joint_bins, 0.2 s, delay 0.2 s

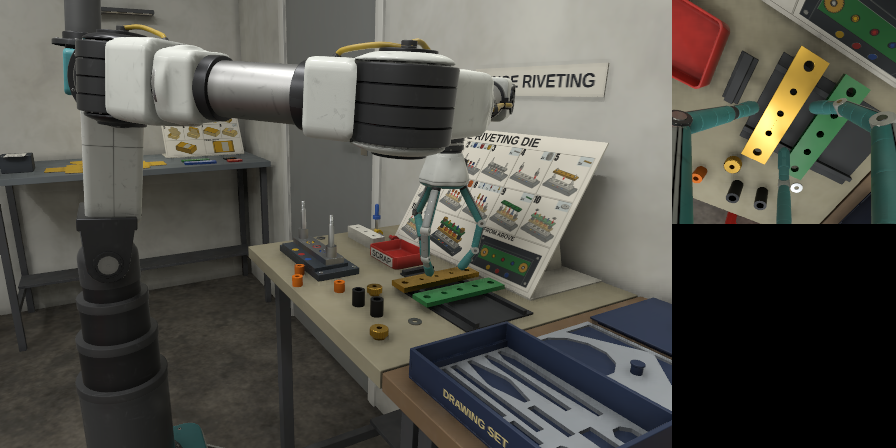R joints 90 55 -85 95 -94 90 -52, 548 -248 49, 0 0 -100, 3 -100 0, 67, tips 0 -40 199, 35 20 199, -35 20 199. Torso joints 281. Base. Camera 28 -931 356, 40 88 -27, 91 -42 0

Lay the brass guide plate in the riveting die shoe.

128 128 128 127 129 128 128 99 128 128 128 128 128 128 128 128 128 128 128 128 128
